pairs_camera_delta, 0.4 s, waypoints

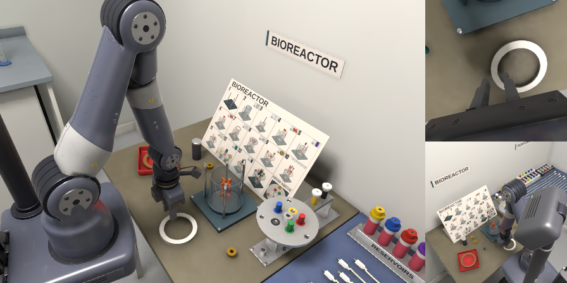R -127 209 938, -2 80 60, 57 51 -65, 27. Base. Camera 772, 2 -80 -60

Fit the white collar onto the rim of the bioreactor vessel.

position x=-1 y=+17 z=+14
